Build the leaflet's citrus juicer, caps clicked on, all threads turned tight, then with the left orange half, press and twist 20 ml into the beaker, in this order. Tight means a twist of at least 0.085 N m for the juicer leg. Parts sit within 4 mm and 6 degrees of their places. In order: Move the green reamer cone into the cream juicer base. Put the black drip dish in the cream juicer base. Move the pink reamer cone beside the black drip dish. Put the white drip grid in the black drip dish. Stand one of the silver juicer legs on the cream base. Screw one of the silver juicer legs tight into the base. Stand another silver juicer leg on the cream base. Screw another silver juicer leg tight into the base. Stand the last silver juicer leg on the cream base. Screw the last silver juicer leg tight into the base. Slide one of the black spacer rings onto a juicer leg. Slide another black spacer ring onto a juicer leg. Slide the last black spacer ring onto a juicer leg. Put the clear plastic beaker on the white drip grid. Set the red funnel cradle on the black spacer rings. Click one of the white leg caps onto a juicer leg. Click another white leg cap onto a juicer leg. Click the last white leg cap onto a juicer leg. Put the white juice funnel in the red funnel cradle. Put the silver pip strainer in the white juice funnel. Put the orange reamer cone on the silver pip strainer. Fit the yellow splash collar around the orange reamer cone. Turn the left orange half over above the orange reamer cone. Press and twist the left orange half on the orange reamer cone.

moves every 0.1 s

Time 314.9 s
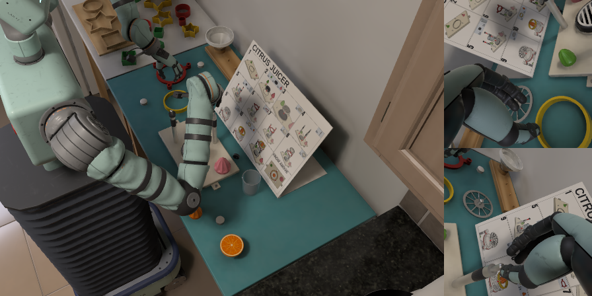C553 R489750472501600500535500594013t512527604i518552605m503552605e471743387 L450768520500600499402500519028t513481604i518441605m503441605e395668561

R507484494500490500500t500490500i500509500m500510500
R511488490500485500500e509491494
R512492488500483500500m500503500e507493493
R512495489501483501500e506493494
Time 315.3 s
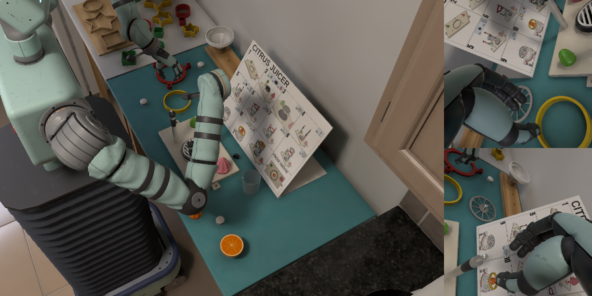C553 R493745468501600500516500599031t512517604i518561605m503562605e475739385 L450768520500600499402500519028t513481604i518441605m503441605e395668561

R512499489500483501500e505494494
R512503489500483500500
R512509489500483500500
R512517490500484500500
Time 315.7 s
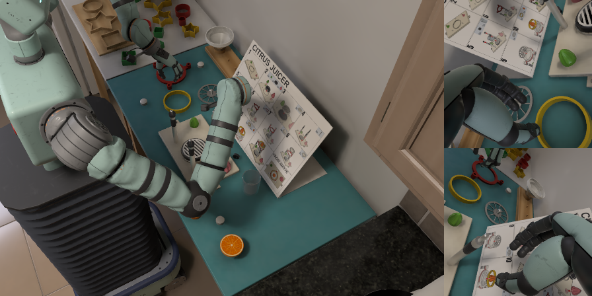C553 R499747464500600500490500599032t512517604i518561605m503562605e477737382 L450767520500600500402500519028t513481604i518441605m503441605e395668561

R510529491500486500500
R508539492500488500500e487514504
R506544494500491499500e484517506
R503546496500494499500e483516507
